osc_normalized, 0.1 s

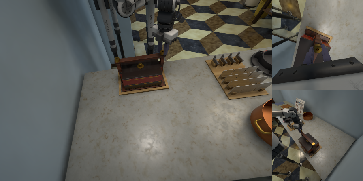R 474 194 204, 0 1 -100, 75 66 0, 26. Base. Camera 998 95 623, -56 -8 -83, 0 100 -9

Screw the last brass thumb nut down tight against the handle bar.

[0.000, 0.000, 0.000, 0.000, 0.000, 0.000, 1.00, 0.000, 0.000, 0.000]
